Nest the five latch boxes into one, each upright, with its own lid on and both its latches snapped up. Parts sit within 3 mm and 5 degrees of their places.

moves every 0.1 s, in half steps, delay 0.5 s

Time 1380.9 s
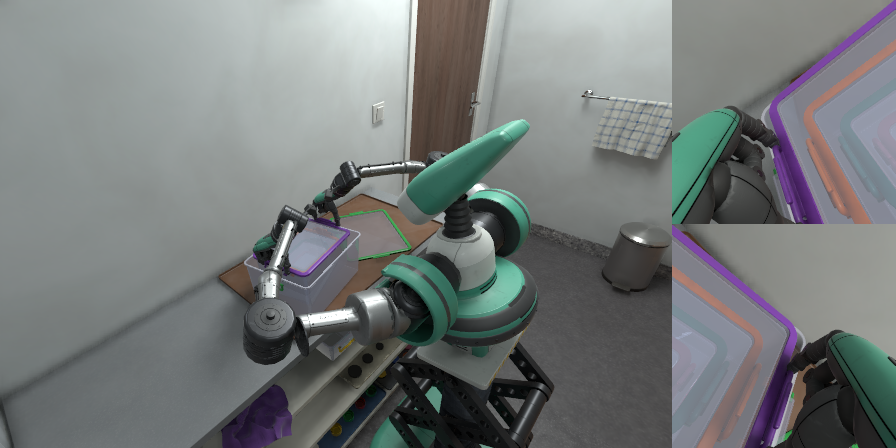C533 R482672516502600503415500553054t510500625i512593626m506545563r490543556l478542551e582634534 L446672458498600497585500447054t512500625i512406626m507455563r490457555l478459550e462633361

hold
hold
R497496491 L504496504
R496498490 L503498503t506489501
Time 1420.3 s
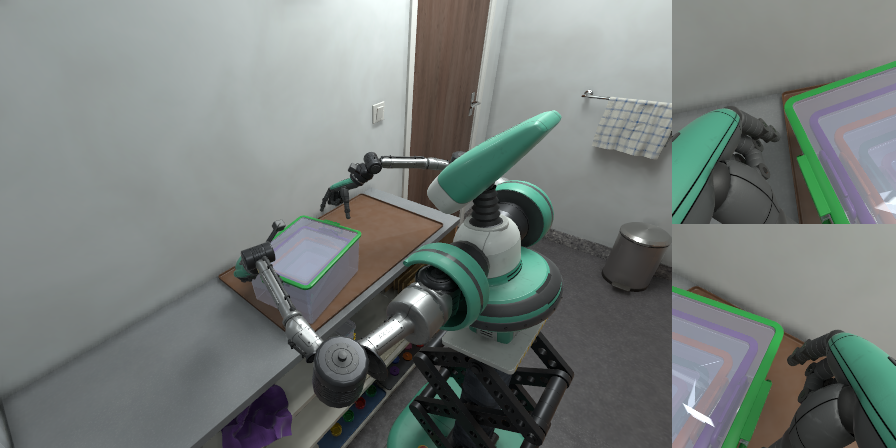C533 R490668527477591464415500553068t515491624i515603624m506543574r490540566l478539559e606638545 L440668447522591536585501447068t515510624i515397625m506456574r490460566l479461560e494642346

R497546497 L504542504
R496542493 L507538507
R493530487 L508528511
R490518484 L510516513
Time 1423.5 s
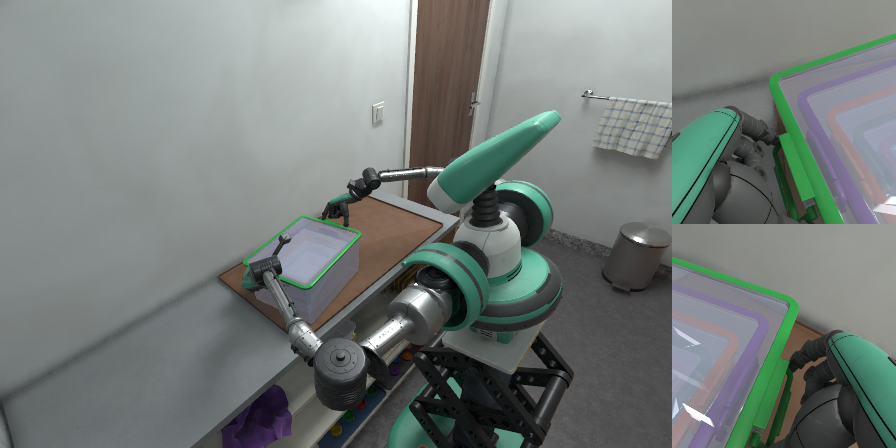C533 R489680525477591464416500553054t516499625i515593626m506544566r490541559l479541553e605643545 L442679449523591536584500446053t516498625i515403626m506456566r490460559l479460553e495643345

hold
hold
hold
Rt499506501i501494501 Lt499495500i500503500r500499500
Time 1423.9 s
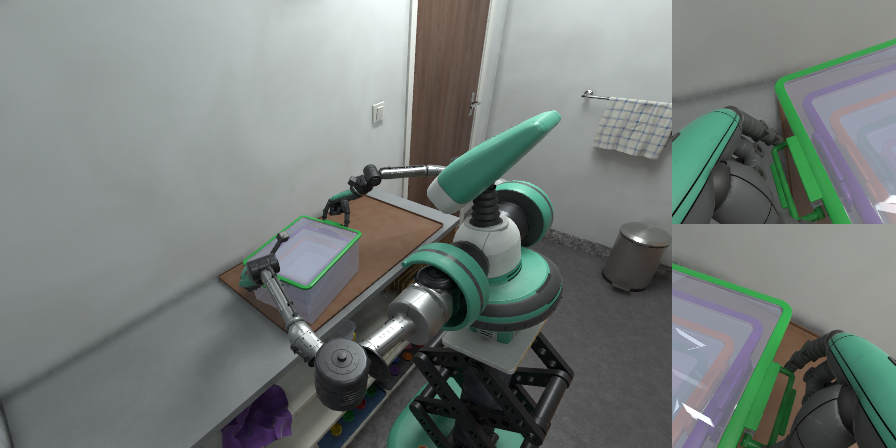C533 R489678526477591464415500553055t516499624i515592626m506544564r490542558l478541552e606642545 L441677448523591536584500446054t516498625i515403626m506455565r490459558l478459552e495642345

Rt499502500i500498500 Lt500498500i500501500r500499500
Rt500499500i500501500 Lt500501500i500499500r500501500
Rt500499500i500501500 Lt500501500i500498500r500501500
Rt500498500i500502500 Lt500502500
Rt500498500i500502500 Lt500502500i500498499
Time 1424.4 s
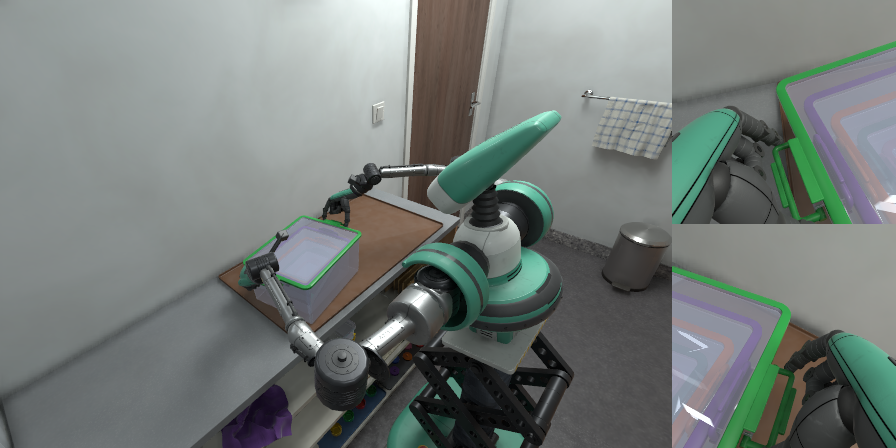C533 R489677526477591464416500553055t516499624i515592626m506544564r490542558l478541552e606642545 L441676448523591536584500446054t516498625i515403626m506455565r490458558l478459552e495642345

Rt500495500i500506500m500500502r500500501l500500501 Lt500503500i500498499
Rt500495499i500507499m500499505r500499504l500500503 Lt499507500i500497499m500501503r500500502l500500502
Ri500506499m500500506 Lm500501504
Rt500498500m500500506l500500503 Li500495499
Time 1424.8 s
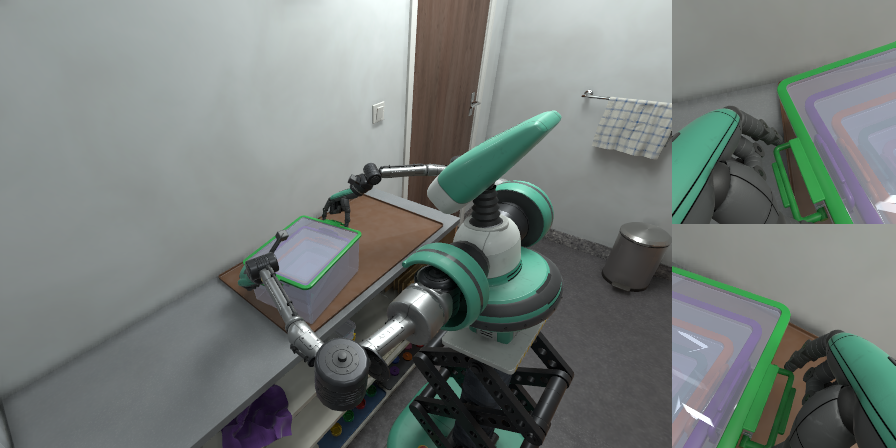C533 R489677526477591464416500554058t516497624i515594626m506544564r490542558l478541552e606642545 L441676447523591536585500447057t516500625i515401626m506455565r490459558l478459552e495642345

R503500500m500500505r500500502 Lt500502500m500500503r500500502l501501502
R507502507r500500502l500500502 L497502491m500500504l501502503
R510506516m500500502 L492506483m500500504r500500502l501501504
R512510519m500500501r500500502 L488510479t500501500m500500503r500500502l500501504
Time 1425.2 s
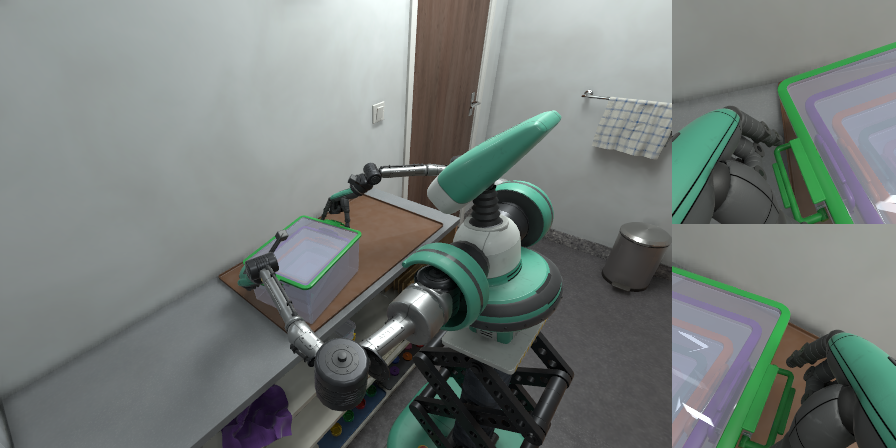C533 R489677526477591464416500553065t516492624i515600626m506544569r490541561l478541555e606642545 L441676447523591536585500447063t515507625i515402626m506456567r490459559l478459553e495642345

R512512519r500500502l500500501e514500503 L488510481m500500502r500500502l500500503
Rr500500502 L492506489r500500502
Rl501499501 Lm500500501r500500502
Rr500500501 Lr500500502
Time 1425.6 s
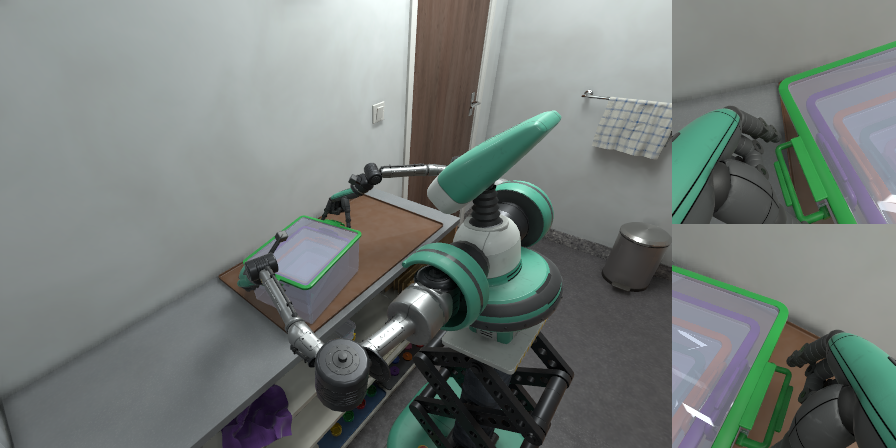C533 R490678528477591464415500553067t516490624i515602625m506544573r490541563l478541557e607643545 L440677446523591536585500447066t516508624i515398625m506456572r490459561l479461556e495642344

R501500501
Rl500499501 Lr500501501
Rl500499501 Lr500501501
Rt500505500i500498500 Lt500496500i500504500
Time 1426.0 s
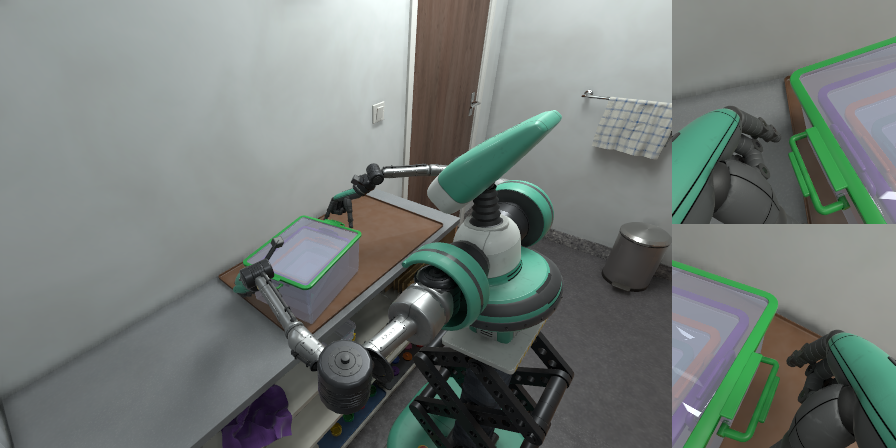C533 R492680530477590464415500553067t516490624i515602625m506544574r490541565l478540558e609643546 L438678443523591536584500446067t515509624i515398625m506456574r490459564l478461559e496642343

Rt500510500i500492500 Lt500491500i500510500
Rt500513500i500490500 Lt500487500i500513500
Rt500513500 Lt500488500i500513500
Rt499513500i499492499 Lt499487500i499512500
Rt499506500i499489500 Lt499493500i499506500
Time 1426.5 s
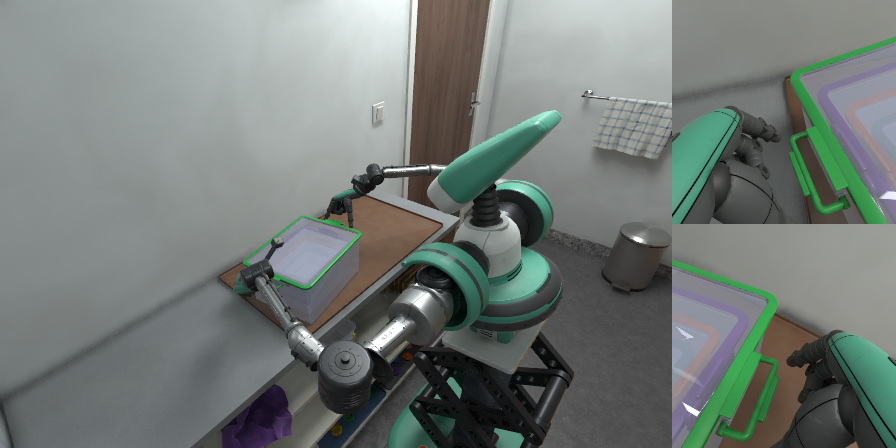C533 R492680530477591464415500553067t516490624i515602625m506544574r490540566l478539559e609643546 L438678443523591536584500446067t515509624i515398625m506456574r490460566l478461559e496642343

Rt500505500i500495500 Lt500494500i500505500
Rt500503500i500495500 Li500503500
Rt500505500i500497500 Lt501489499i501512499m500500498r500500498l501500499
Rt500513499i501487499m500500498r500500498l501500498 Lt500501500i500501500m500500501r500500501l501500500
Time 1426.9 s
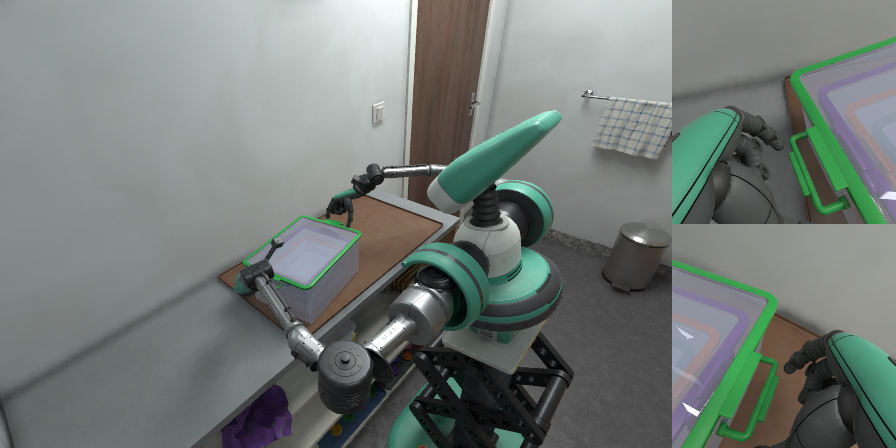C533 R492680530477591464415500553047t516505624i515591625m506544574r490541566l478539559e609643546 L438678443523591536584500446046t515495624i515413625m506456574r490460566l478461559e496642343

Rt500501500i500498500m500500501r500499500l501500500 Lt500501500i500498500m500500501r500500501
Ri500502500m500500501 Lt500503501r500500501l500500501
Rr500500501l500500501
hold
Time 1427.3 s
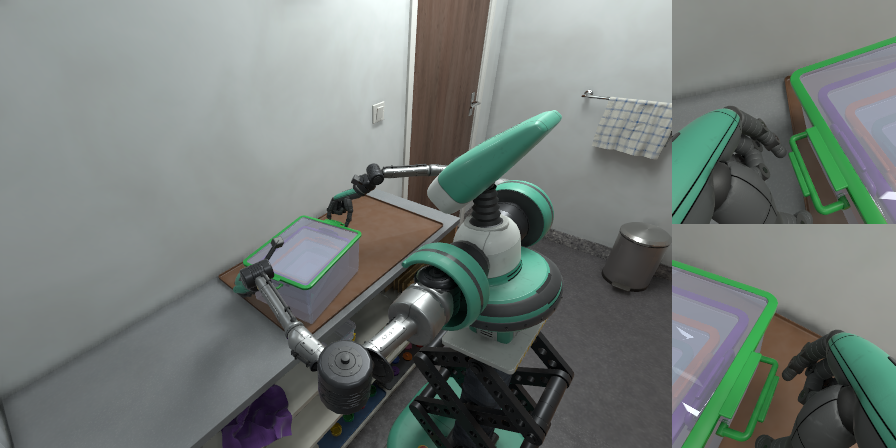C533 R492680530477591464415500553036t515512624i515582625m506544574r490541566l478539559e609643546 L438678443523591536584500446035t515488624i515420625m506456574r490460566l478461559e496642343

R499500499 L501500501
R497502491 L506506506
R496504487501500501500 L511510512499500501500
R496498490 L508504511
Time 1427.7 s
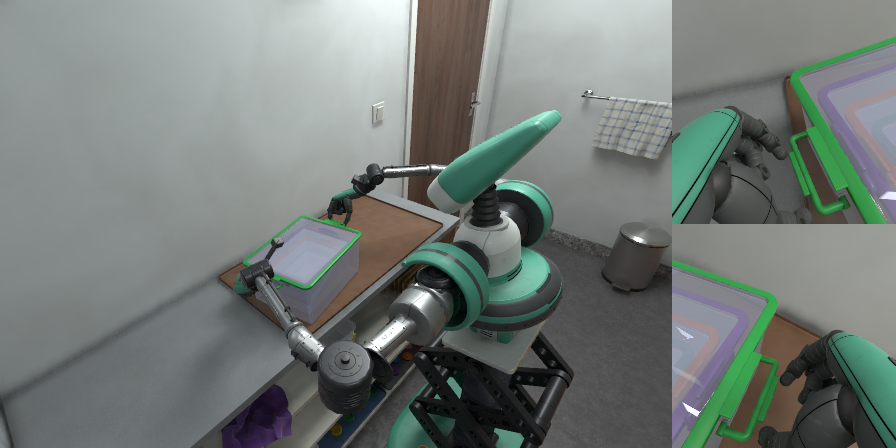C533 R492680530477591464415500553031t515515624i515579625m506544574r490540566l479539559e609643546 L438678443523591536584500446034t515487625i515420625m506456575r490460566l479461560e496642343

R497488494 L506490509
R499478496 L504480504t501501499
R499476496 L504476504
R497478494t501499500 L504476507
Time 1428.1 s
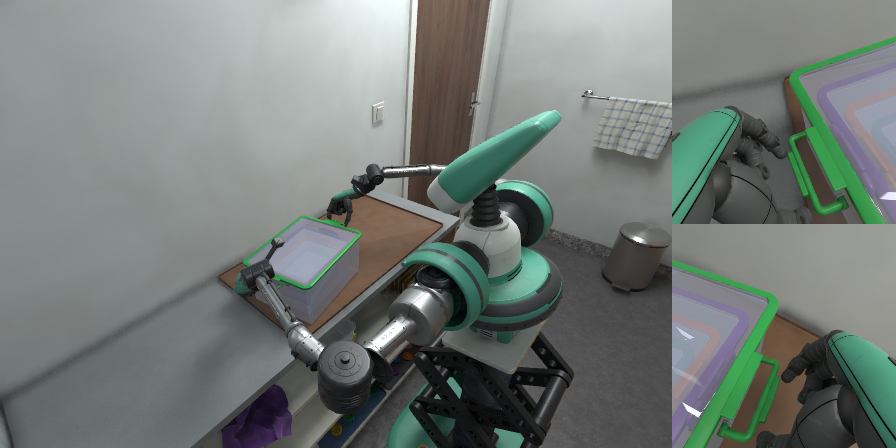C533 R492680529477591464415500553033t515514624i515580625m506544575r490540566l479539559e609643546 L439679444523591536584500446033t515486625i515420625m506456575r490460566l479461560e496642343

R497480494 L504476507
R496482493 L504478507
R494482491 L506482506
R494486491 L506486509
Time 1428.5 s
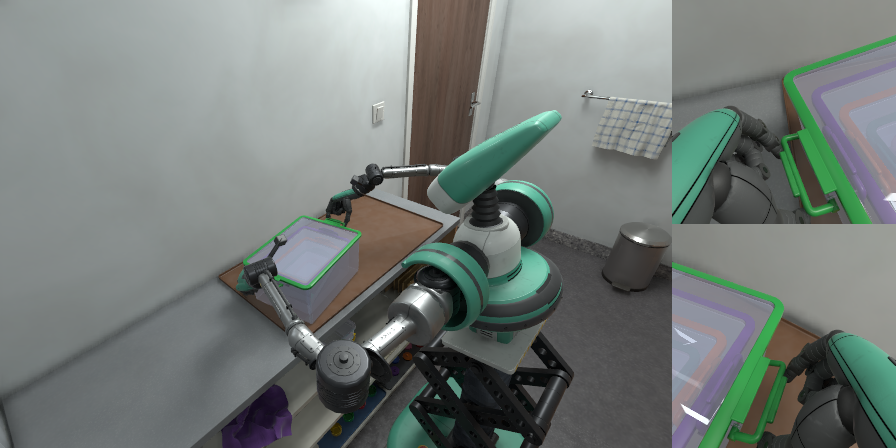C533 R491677528477591465415499553034t515514624i515580625m506544575r490540566l479539559e608642545 L440677445522591535585500447033t514486624i515420625m506456575r490460566l479461560e496642344

R494488491 L507488510
R496494490 L507492510
R495496489 L508496511
R493498487 L508498511t501499501
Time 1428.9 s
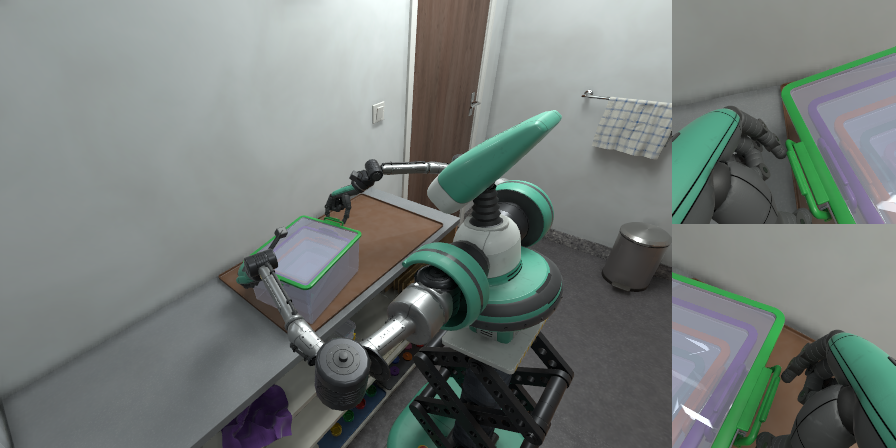C533 R490673527477591464415499553034t515513624i515580625m506544575r490540566l479539559e607640545 L441673447522591535585500447034t515487624i515420625m506456575r490460566l479461560e495642345

R493500487 L510498516
R492500486t503501500i501500500 L510500516
R492502486t504501501 L511500517t505499501
R493502487t505501501i502500501 Li503500501
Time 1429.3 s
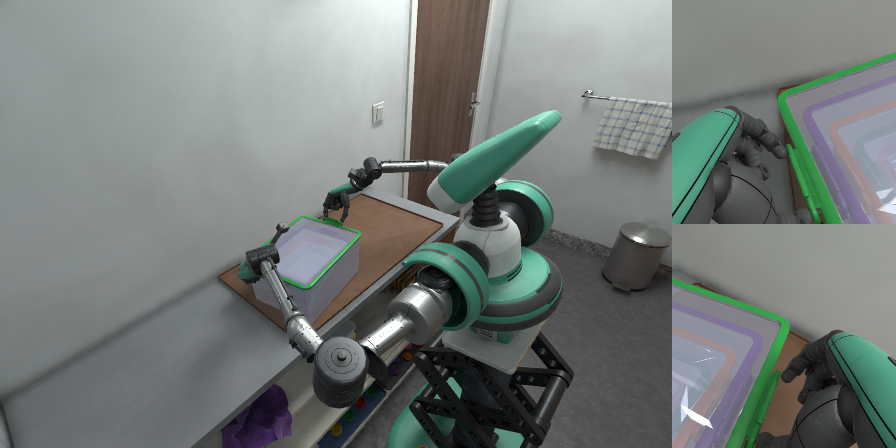C533 R489672525477591465416499553034t514513624i515581625m506544575r490540566l479539559e605640545 L442671449522591535585500447034t514487624i515420625m506456575r490460566l479461560e494642346

R495502489t506501501i503500501 L510502513503502500500t506499500
Rt507501501 Lt508500500i504500501
Rt508501500i504500500
Rt509501500 Lt509500500
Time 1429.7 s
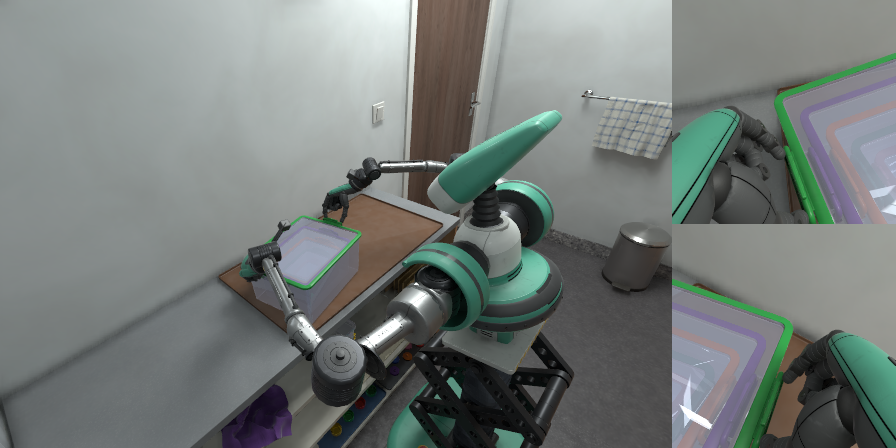C533 R488671524477591465416499554034t511513624i513580625m506544575r490540566l479539559e604639544 L442670450522591535585500447034t511487624i513420625m506456575r490460566l479461560e493642347

R493502487t510501500i505500500 L508502514t510500500i505500501
R493502484 L510502516
Rt511501501 Lt511500501
Lt512500501i506500501
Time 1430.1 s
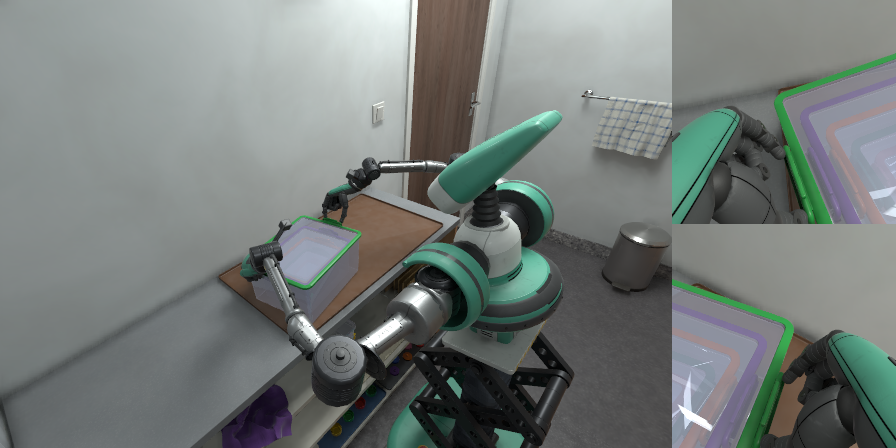C533 R488671524477591466416500554034t511513624i513580625m506544574r490540566l479539559e604639544 L442670450521591535585500448034t511487624i513420625m506456575r490460566l479461560e493642346

R495502486t512501501i505499501 L508502511
R496502490t513501500 L507502510t513500500i506501500
R497502491i505499501 L507502507t513500500
R499500493t512501500 L506500506
R500500494 L504500504
R501500496t511502500 L504498501t511500500
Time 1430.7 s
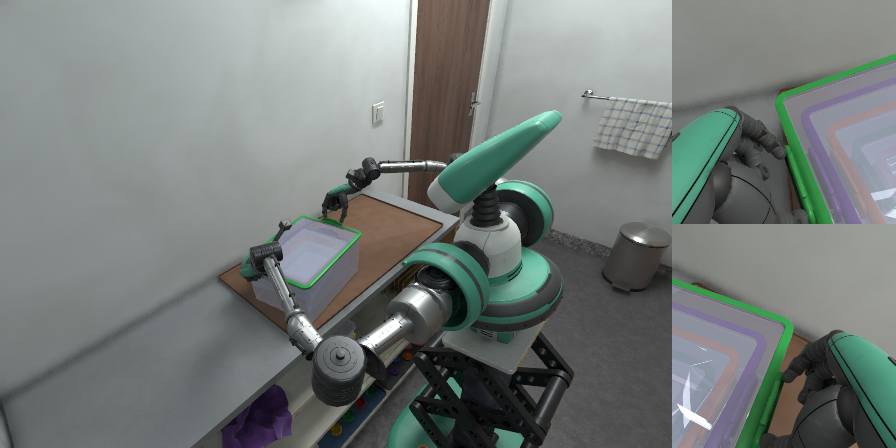C533 R488671524478591466416500554034t512513625i514581625m506544575r490540566l479539559e604639544 L442670450521591535585500448033t512486624i514420626m506456575r490460566l479461560e493642346

R504500499 L501498499
R506498503 L499496496i502501500
R507488507t507501500i498499500 L496490490t502499500i500501500
R507478510t504500499i496500499 L492480486t493496500i497503500
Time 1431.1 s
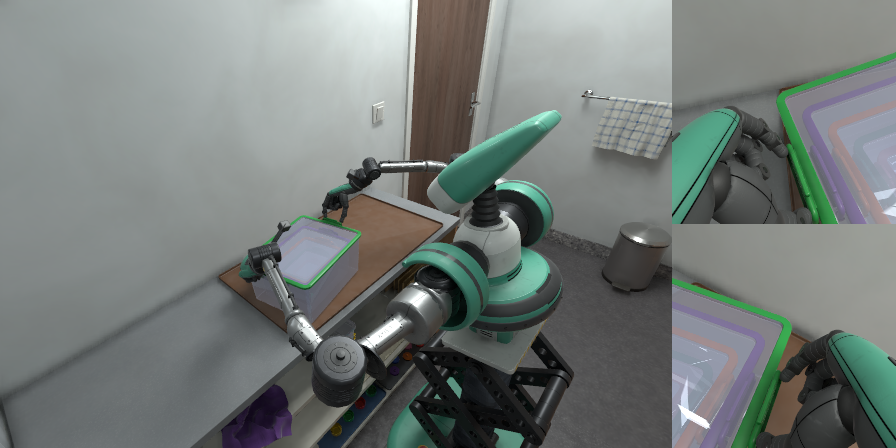C533 R489671525477591465416499554034t516513625i517580626m506544575r490540566l479539559e605640544 L442671449521591535585500447034t516487624i517419625m506456575r490460566l479461560e494642346

R506466509t498500500 L495468489t491500500i496500500
R504462504t492499500 L499462496t492500500i497499500
R501472501t492499500 L500472500
Rt494499500
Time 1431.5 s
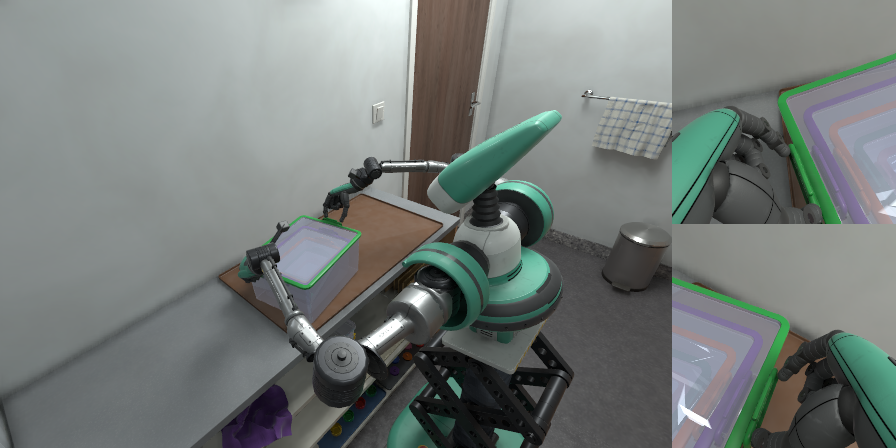C533 R490671526477591465415499553033t523514625i519580626m506544575r490540566l479539559e606640545 L441670448522591535585500447034t525487624i519420626m506456575r490460566l479461560e494642345

L500498500
hold
hold
R506492497t500495500i500506500 L501492496t500506500i500495500
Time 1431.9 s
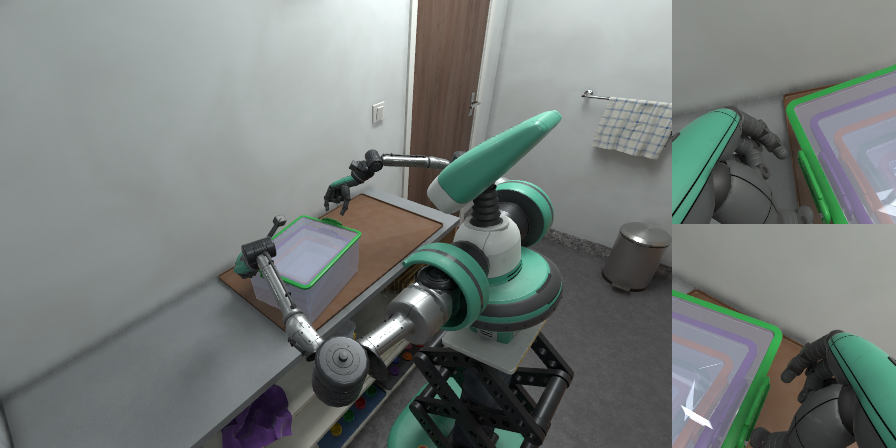C533 R491664527477591465416499554033t518514624i515580625m506544575r490540566l479539559e606638545 L440663447522591536585500447033t516486625i515420626m506456575r490460566l479461560e494641346

R510482496t500489500i500511500 L503484492t500511500i500489500
R516470496t500484500i500516500 L507470485t500516500i500484500
R521458493t500482500i500517500 L510458479t500518499i500483499
R530446491t500484498i500515498e518474502 L510446473t500516498i500485498
R534440489e520468500 L512440469
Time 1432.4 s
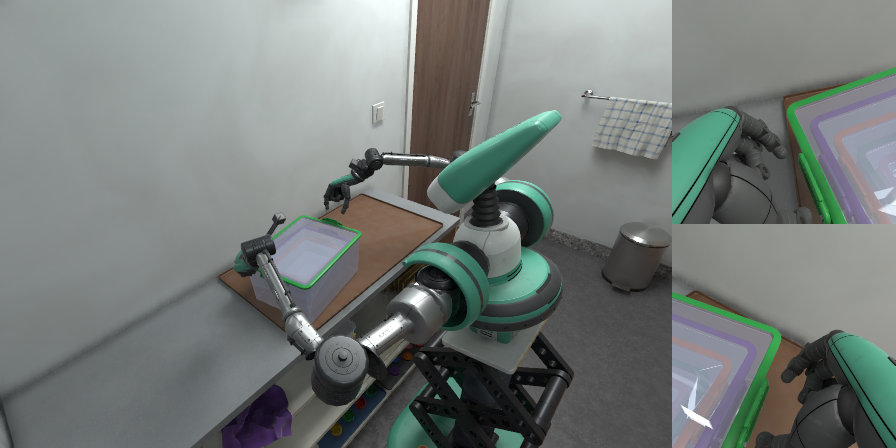C533 R491664527477591465415499553035t515513624i515581625m506544575r490540566l479539559e606637545 L440662446522591535585500447034t515487625i515419626m506456575r490460566l479461560e494641346

R530444491t500495499 L510444470
R526452492 L509452475
R519468493 L506466483
R511478497 L504476490
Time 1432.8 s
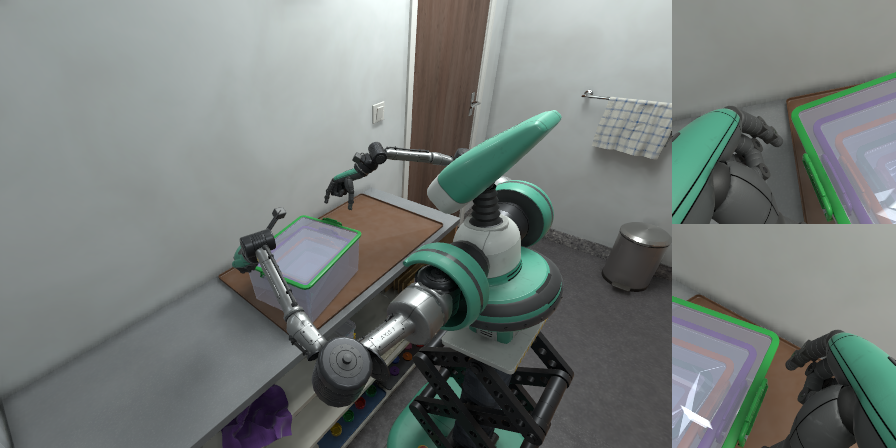C533 R495655526477591465416499554066t515493624i515602625m506544575r490540566l479539559e609634545 L442654442522591535585500447065t515507624i515399625m506456575r490460566l479461560e495641344

R504488499 L501490496
hold
hold
hold
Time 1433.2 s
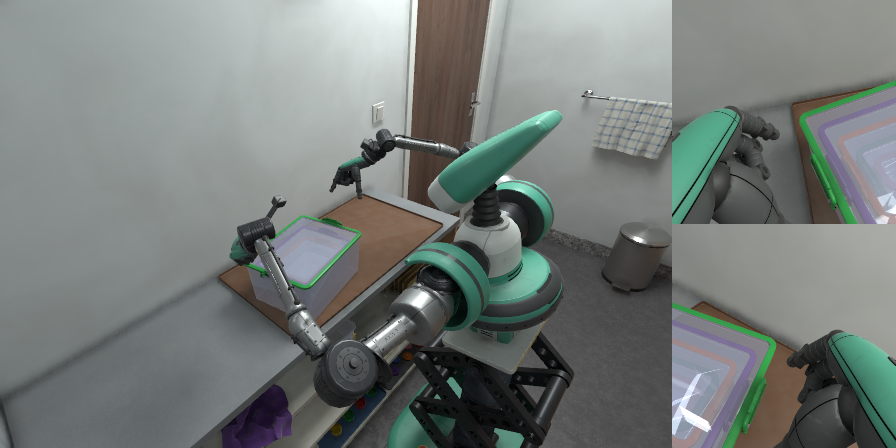C533 R501645524477591465416499554070t515487623i515601625m506544575r490540566l479539559e613630545 L444644437522591536585501447071t515512623i515395624m506456575r490460566l479461560e496640343

hold
hold
hold
hold
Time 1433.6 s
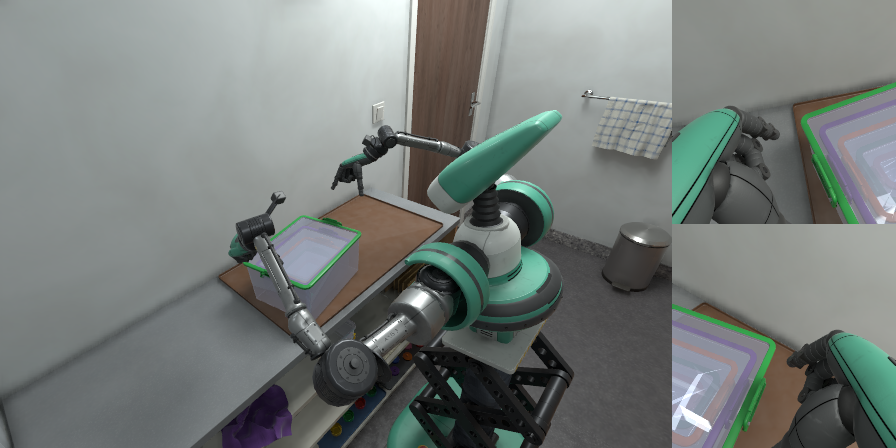C533 R501644524477591465416499554070t515488623i515601625m506544575r490540566l479539559e613629545 L444643436522591535585500447071t515512623i515395624m506456575r490460566l479461560e496640343

hold
hold
hold
hold
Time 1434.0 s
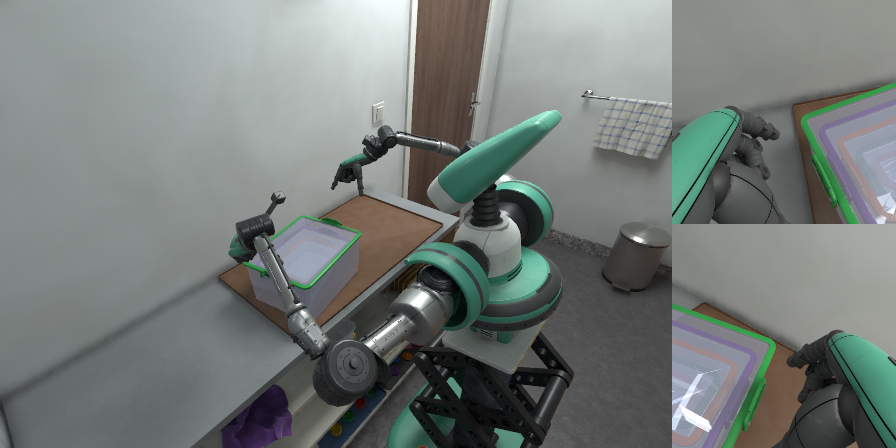C533 R501644524477591465416499554070t515488623i515601625m506544575r490540566l479539559e613630545 L444643436522591535585500447071t515512623i515395624m506456575r490460566l479461560e496640343

hold
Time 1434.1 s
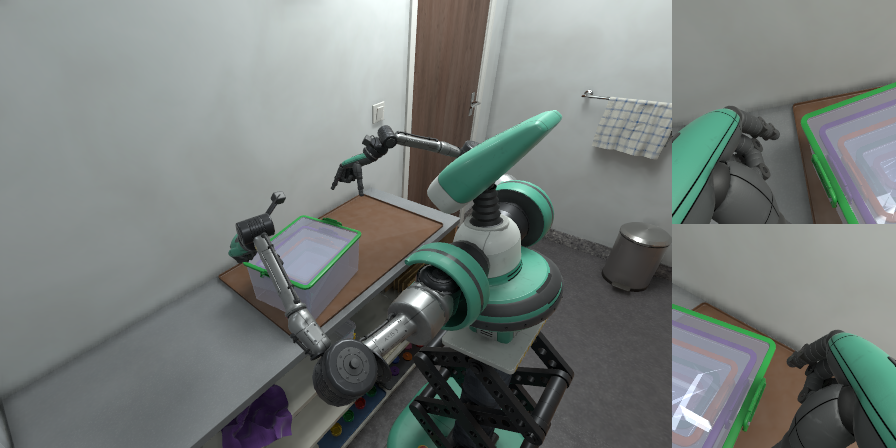C533 R501644524477591465416499554070t515488623i515601625m506544575r490540566l479539559e613630545 L444643436522591535585500447071t515512623i515395624m506456575r490460566l479461560e496640343

hold
hold
hold
hold
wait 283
done
